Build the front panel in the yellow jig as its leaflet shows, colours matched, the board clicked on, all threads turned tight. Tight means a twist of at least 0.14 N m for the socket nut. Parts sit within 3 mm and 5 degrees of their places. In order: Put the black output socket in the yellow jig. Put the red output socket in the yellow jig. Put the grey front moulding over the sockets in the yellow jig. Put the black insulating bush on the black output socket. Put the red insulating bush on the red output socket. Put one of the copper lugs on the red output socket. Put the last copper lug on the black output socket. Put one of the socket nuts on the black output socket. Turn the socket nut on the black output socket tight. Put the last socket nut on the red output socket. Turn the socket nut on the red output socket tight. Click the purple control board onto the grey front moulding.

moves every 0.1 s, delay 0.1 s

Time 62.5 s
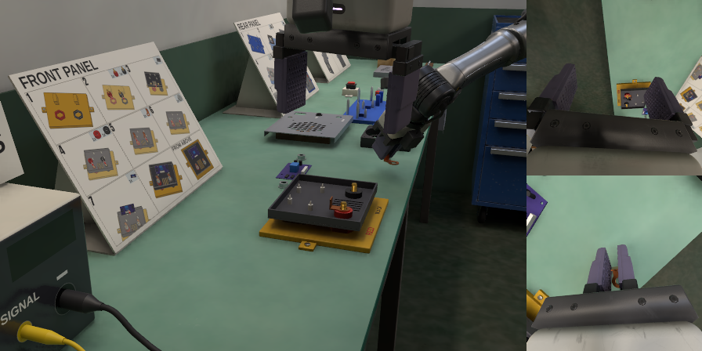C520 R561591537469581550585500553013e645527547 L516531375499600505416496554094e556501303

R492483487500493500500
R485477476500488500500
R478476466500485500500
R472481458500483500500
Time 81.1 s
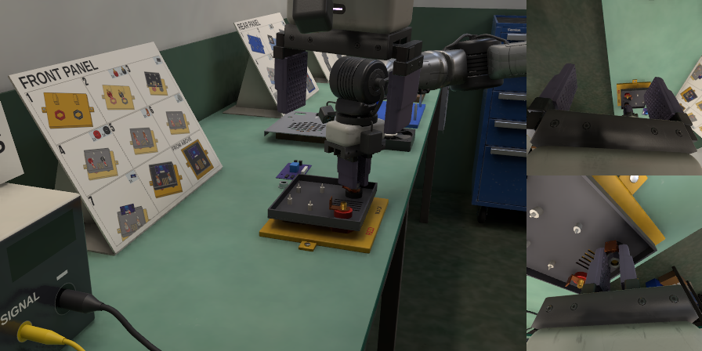C520 R538589483500600499588500548016e603544533 L516531374499600505416496554094e556501303

R502500502501559500500
R502500501501559500500
R502500501501558500500
R501500501500541500500
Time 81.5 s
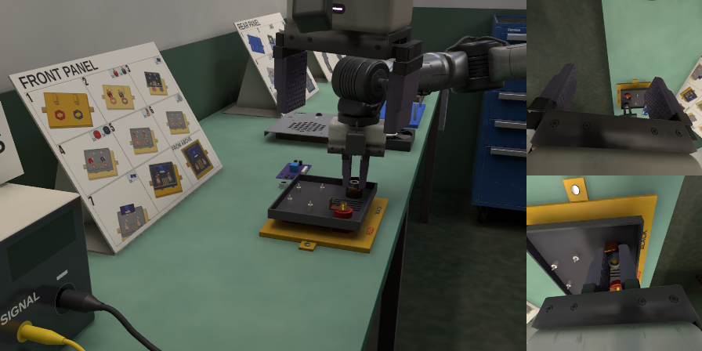C520 R539589483500600500594500467016e604546533 L516531374499600505416496554094e556501303

R500500501500519500500
hold
hold
R500500502501499500510
R500500502501499500507
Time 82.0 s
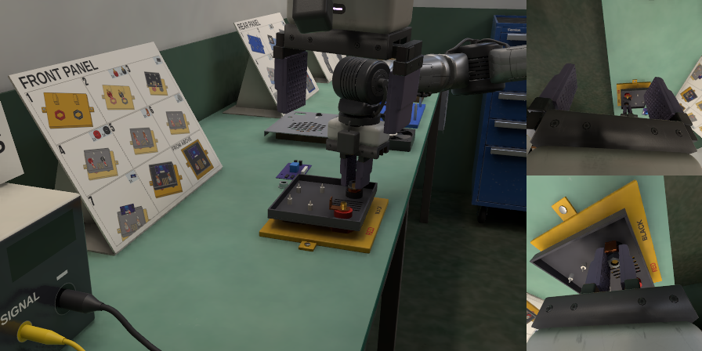C520 R539589483500600499582500443016e604547533 L516531375499600505416496554094e556501303

hold
R500500501
R500500500500498500500
R500500499500481500500
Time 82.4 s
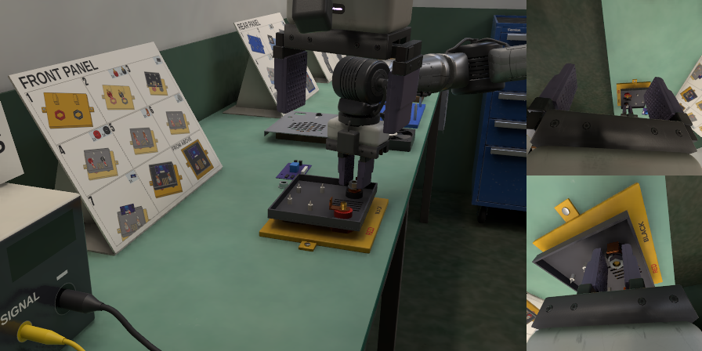C520 R539589484500600500583500444023e604547533 L516531375499600505416496554094e556501303

R499500500500459500500e499494501
R498500500500445500500
R498500501500441500500
R498500499500440500500
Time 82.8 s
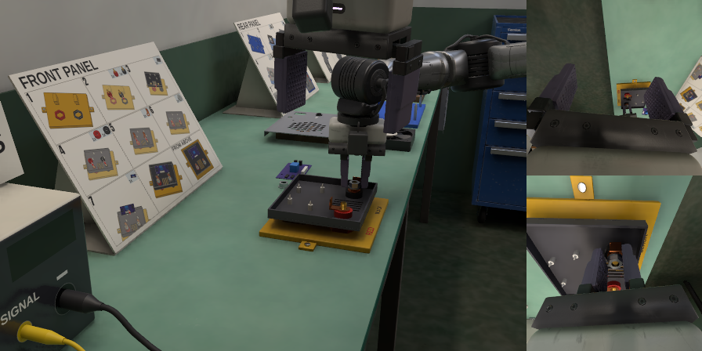C520 R538589484500600500600500498023e604545533 L516531375499600505416496554094e556501303

R498500499500441500500
R498500498500441500500
R498500499500441500500
R499500499500440500500
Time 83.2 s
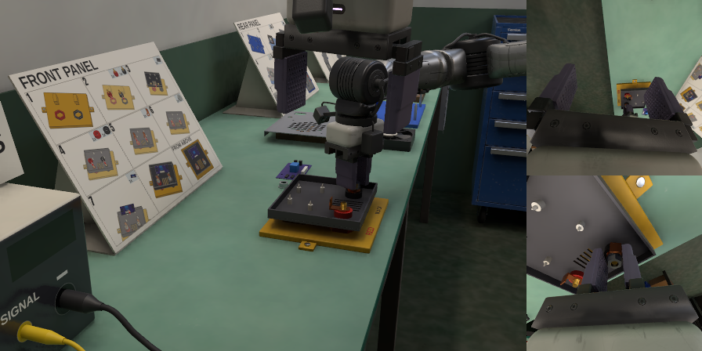C520 R538589484500600500568500573023e603544533 L516531375499600505416496554094e556501303

R499500498500440500500e499495501
R500500498500440500500
R500500498500441500500
R501500498500441500500
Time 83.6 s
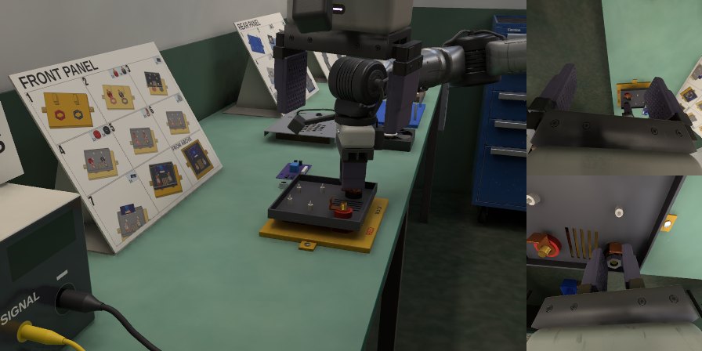C520 R537589483500600500491500600023e602542533 L516531375499600505416496554094e556501303

R501500498499441500500
R501500498499441500500
R501500499500441500500e499494501
R502500499500441500500
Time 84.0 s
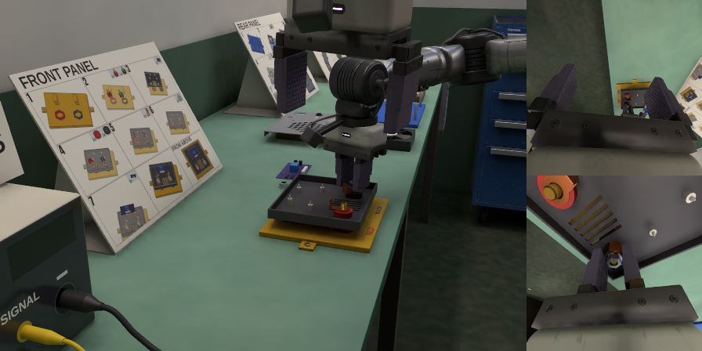C520 R538589482500600500420500561023e602542533 L516531375499600505416496554094e556501303

R502500500500440500500
R502500500500440500500
R502500500500442500500
R502500500500460500500
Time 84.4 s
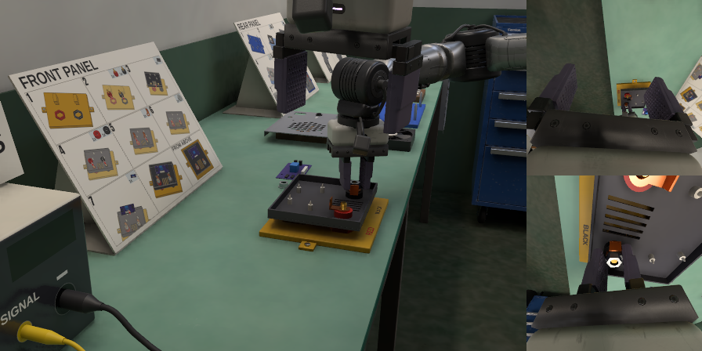C520 R538589482500600500402500481023e602540533 L516531375499600505416496554094e556501303

R501500500500482500500
hold
R500500500500500500486
hold
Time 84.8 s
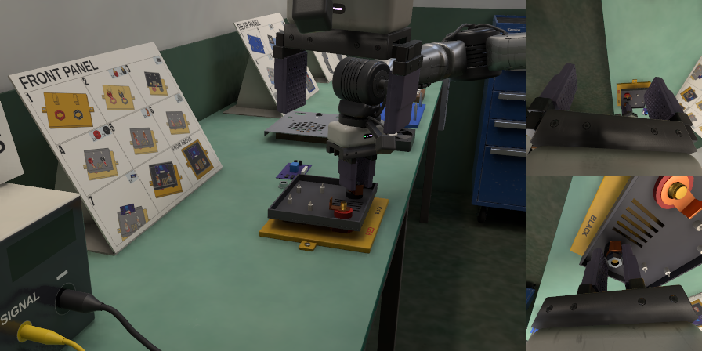C520 R539589482500600500410500456023e602539534 L516531375499600505416496554094e556501303

hold
hold
R500500500500502500500
R499500500500519500500
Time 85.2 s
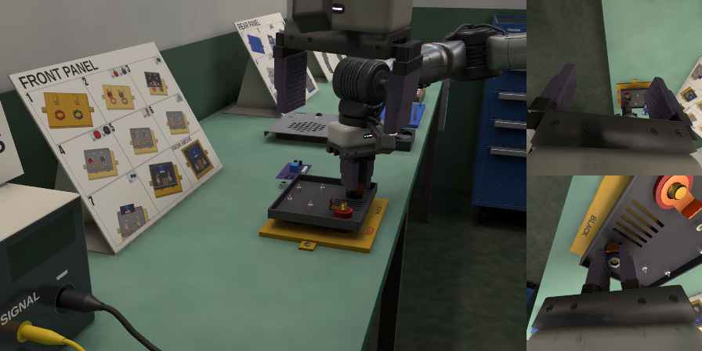C520 R539589482500600500410500457016e602539534 L516531375499600505416496554094e556501303

R498500500500541500500
R498500500500555500500e498499499
R498500500500559500500
R498500501500559501500
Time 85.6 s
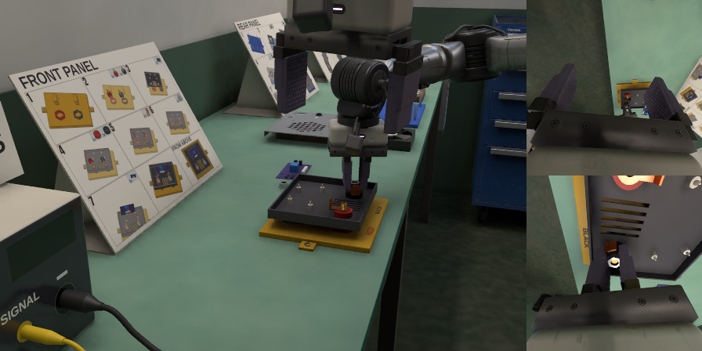C520 R538589482501600500401501513016e601540533 L516531375499600505416496554094e556501303

R498500501500559501500
R498500502500559501500
R498500502500560500500
R498500503500560500500
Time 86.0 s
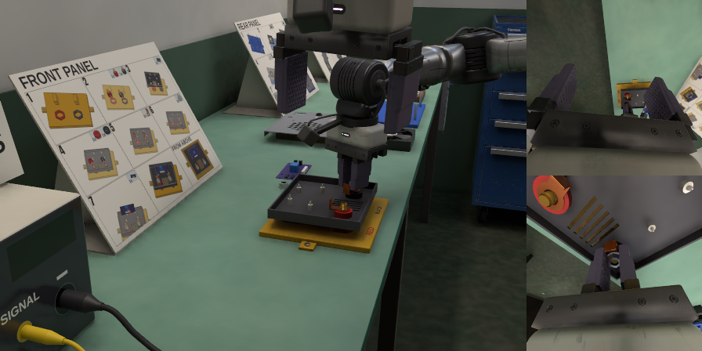C520 R538589482500600499443501582016e602541533 L516531375499600505416496554094e556501303

R498500503501559500500
R499500503501559501500
R499500503501560501500e502501501
R500500504501560500500
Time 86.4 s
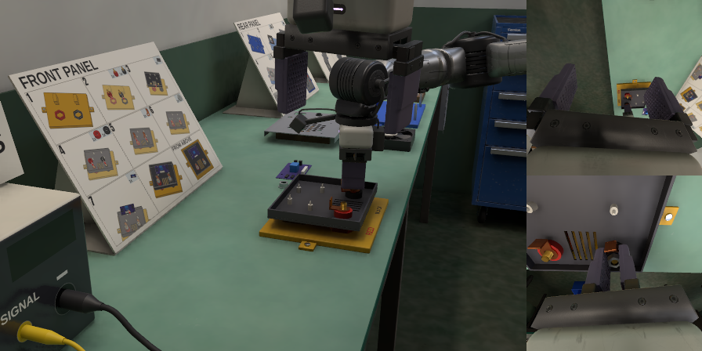C520 R538589483500600499523501597016e602543533 L516531375499600505416496554094e556501303

R500500504500559500500
R500500503501559500500
R501500503501560500500
R501500503501560500500
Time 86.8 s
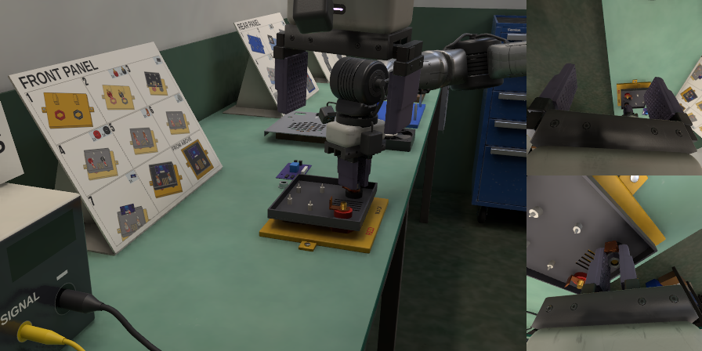C520 R538590483500600499588500548016e603544533 L516531374499600505416496554094e556501303

R502500502501559500500
R502500502501559500500e501501500
R502500502501558500500
R501500502501541500500
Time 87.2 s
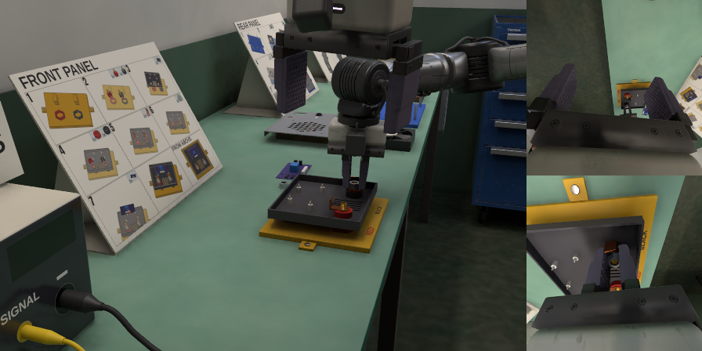C520 R539590483500600500595500467016e604546533 L516531374499600505416496554094e556501303

R501500502501519500500
R500500502
hold
R500500501500500500500
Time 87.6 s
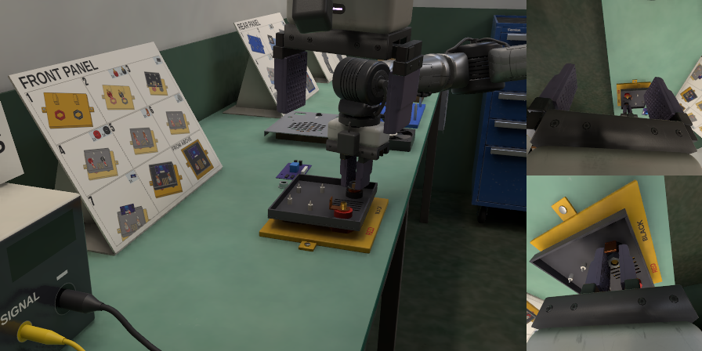C520 R539590483500600500582500443016e604546533 L516531374499600505416496554094e556501303

hold
hold
hold
R500500500500500500500
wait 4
R500500500500500500510
R500500500500500500507
hold
hold
hold
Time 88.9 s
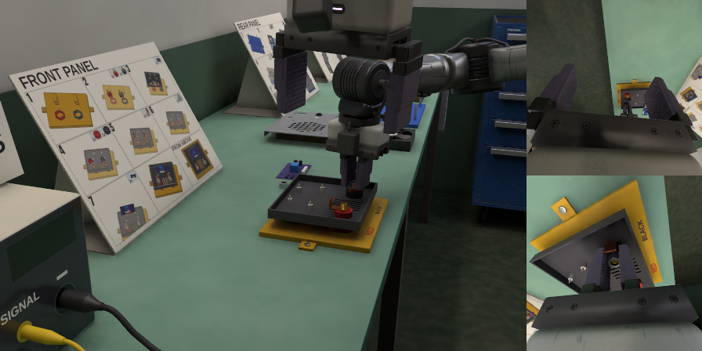C520 R539590483500600500582500443016e604546533 L516531375499600505416496554094e556501303

hold
R500500501501489500500
R499500502501467500500
R498500502500448500500
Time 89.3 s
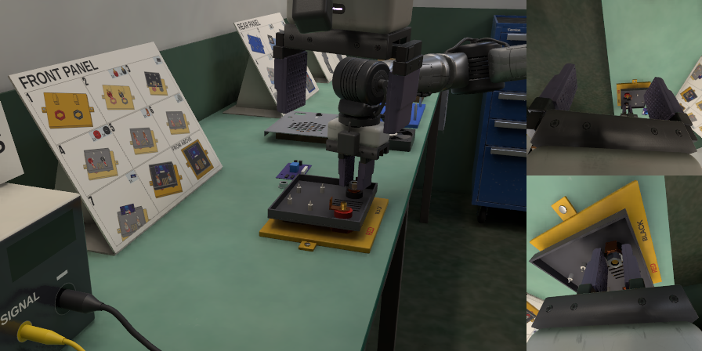C520 R539590483500600500585500447023e604546533 L516531375499600505416496554094e556501303

R498500501500441500500
R498500500500441500500
R498500499500441500500
R498500499500441500500
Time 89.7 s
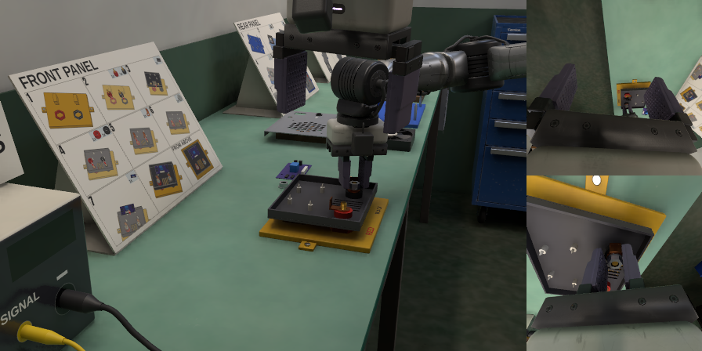C520 R538590484500600500598500521023e603545533 L516531375499600505416496554094e556501303

R498500499500440500500e497494500
R499500499500440500500
R499500498500441500500
R500500498500441500500
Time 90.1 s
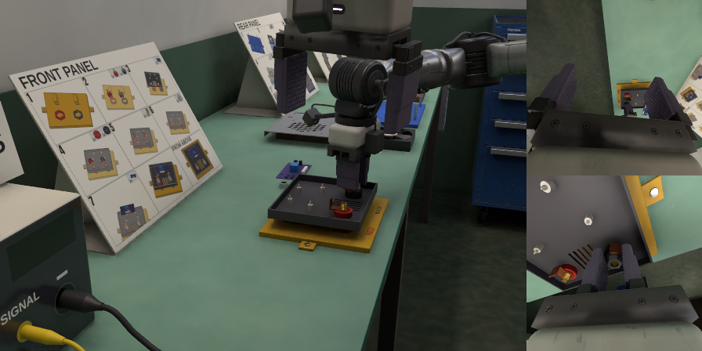C520 R537590484500600500550500587023e602543533 L516531375499600505416496554094e556501303

R500500497500440500500
R500500498500441500500
R501500498500441500500
R501500499499441500500e500495501
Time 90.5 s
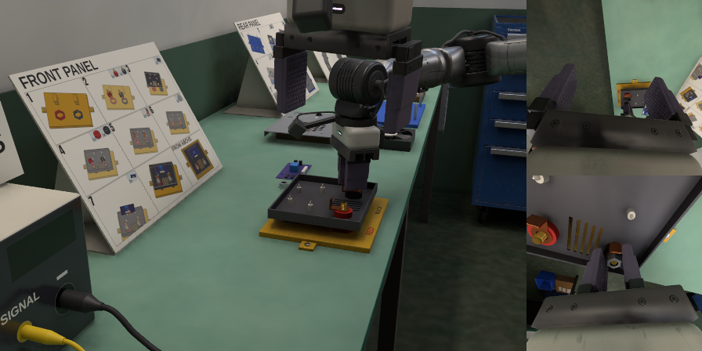C520 R537590483500600500469500595023e602543533 L516531375499600505416496554094e556501303

R502500499499440500500
R502500499500440500500
R502500499500441500500
R502500499500441500500
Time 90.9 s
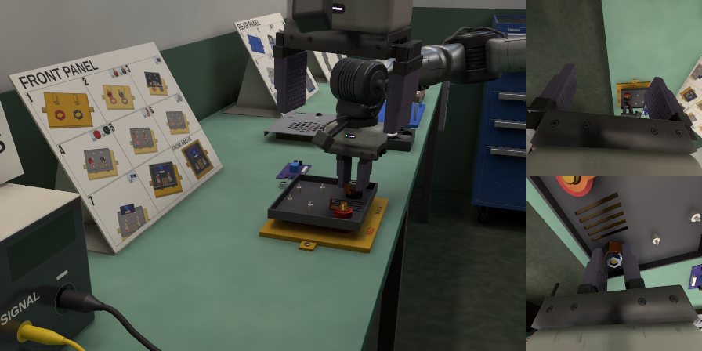C520 R538590482500600500408500540023e602541533 L516531375499600505416496554094e556501303

R502500500500441500500
R502500500500451500500e501494502
R501500500500473500500
hold
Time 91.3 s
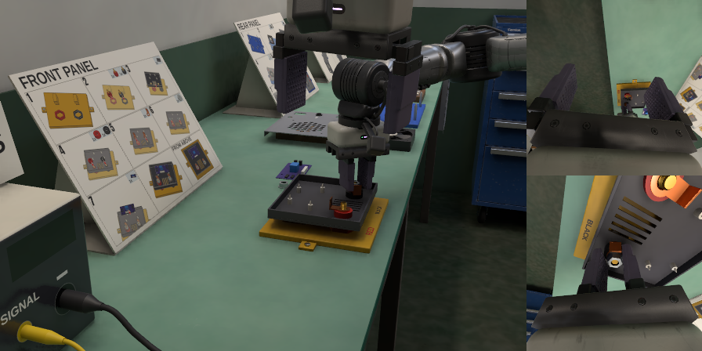C520 R539590482500600500407500464023e602540534 L516531375499600505416496554094e556501303

R500500500500499500500
R500500500500500500486
hold
hold
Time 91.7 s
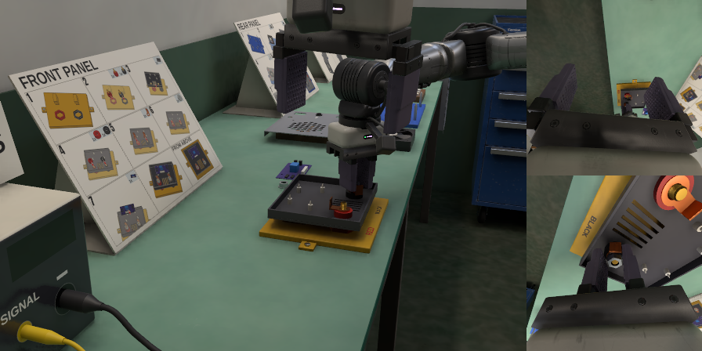C520 R539590482500600500410500456023e602539534 L516531375499600505416496554094e556501303

hold
hold
hold
R499500500500511500500
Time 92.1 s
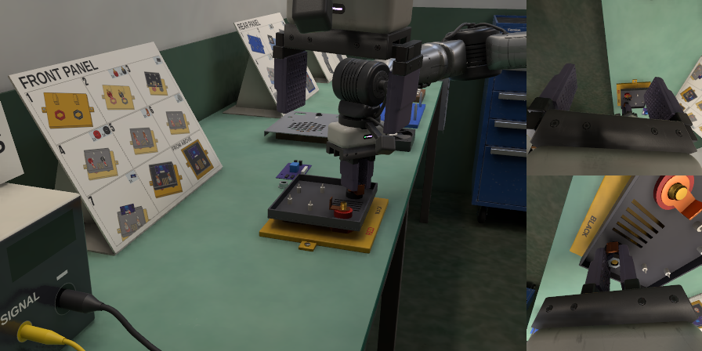C520 R539590482500600500410500456016e602539534 L516531375499600505416496554094e556501303

R499500500500533500500
R498500500500551500500
R498500500500558500500
R498500501500559501500
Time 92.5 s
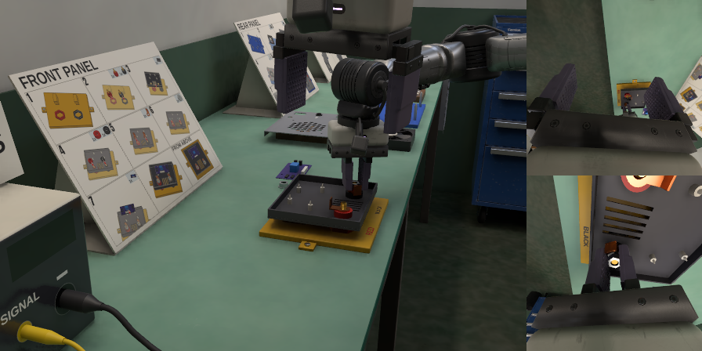C520 R538590482501600500400501505016e602540533 L516531375499600505416496554094e556501303

R498500501500559501500
R498500502500559500500
R498500502500559500500e500501500
R498500503501559500500
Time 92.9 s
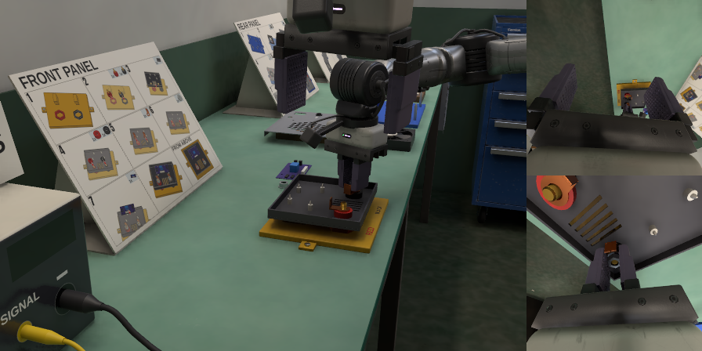C520 R538590482500600499436501577016e602542533 L516531375499600505416496554094e556501303

R498500503501560500500
R499500503501560501500
R499500503501560501500
R499500503501559500500
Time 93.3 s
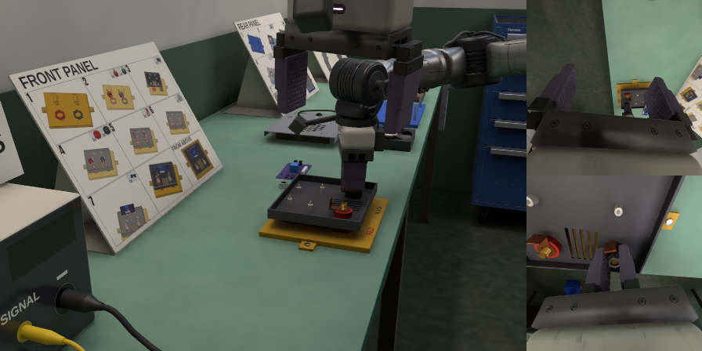C520 R538590483500600500515500599016e602543533 L516531375499600505416496554094e556501303

R500500503500559500500e501501500
R500500503501560500500
R501500503501560500500
R501500503501559500500
